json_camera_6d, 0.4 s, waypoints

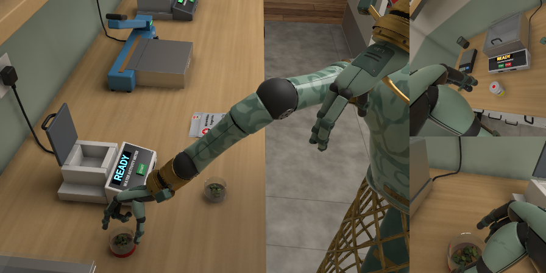R -171 194 809, -27 96 12, -90 -29 33, 44, tips 13 0 105, 13 78 106, 5 37 63. L 185 -16 536, 0 76 65, 78 -40 48, 81, tips 13 10 103, 18 -89 104, 3 -89 105. Camera 720, 1 -76 -65
{"right": {"position": [-0.171, 0.194, 0.809], "rotation": [-0.355, 0.017, -0.935, -0.896, -0.293, 0.334], "gripper": 0.044, "thumb": [0.013, 0.000, 0.105], "index": [0.013, 0.078, 0.106], "middle": [0.005, 0.037, 0.063]}, "left": {"position": [0.185, -0.016, 0.536], "rotation": [-0.626, -0.507, 0.592, 0.779, -0.403, 0.479], "gripper": 0.081, "thumb": [0.013, 0.010, 0.103], "index": [0.018, -0.089, 0.104], "middle": [0.003, -0.089, 0.105]}}

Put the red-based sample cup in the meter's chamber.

{"right": {"position": [-0.172, 0.203, 0.813], "rotation": [-0.355, 0.024, -0.935, -0.896, -0.294, 0.333], "gripper": 0.045, "thumb": [0.013, 0.000, 0.104], "index": [0.013, 0.079, 0.105], "middle": [0.005, 0.037, 0.063]}, "left": {"position": [0.186, -0.016, 0.536], "rotation": [-0.627, -0.508, 0.591, 0.779, -0.403, 0.480], "gripper": 0.081, "thumb": [0.013, 0.010, 0.103], "index": [0.018, -0.089, 0.104], "middle": [0.003, -0.089, 0.105]}}
